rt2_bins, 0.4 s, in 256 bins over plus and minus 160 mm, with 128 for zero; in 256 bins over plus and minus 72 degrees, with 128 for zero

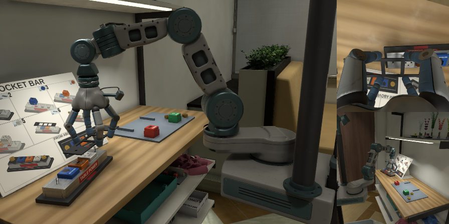R 515 332 92, 0 -1 -100, 41 91 -1, 82, tips 0 -50 157, 50 0 157, 0 51 157, -51 0 157. Base. Camera -160 871 392, 56 -78 -26, -82 -58 -2

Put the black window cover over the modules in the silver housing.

0 103 191 116 129 128 131 148 128 128 128 128 128 128 128 128 128 128 128 128 128 128 128
